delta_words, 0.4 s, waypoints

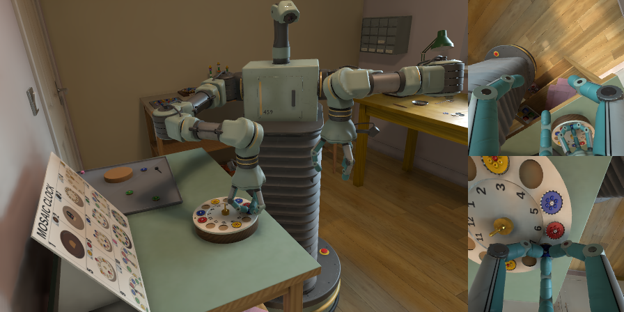R 14 526 825, 1 100 0, 100 -1 5, 11, tips 0 -14 132, 12 7 132, -12 7 132. L 268 421 861, 0 100 0, 24 0 -97, 80, tips 0 48 147, 42 -24 147, -41 -24 146. Base. Camera 1368, -2 39 92, 100 6 0

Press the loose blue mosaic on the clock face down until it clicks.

R down 12 away 1 tipaway 0 open 2t500500501i501500501m499500500 L right 0 tipaway 0 open 1t500500500i500500500m500501500 B500500500
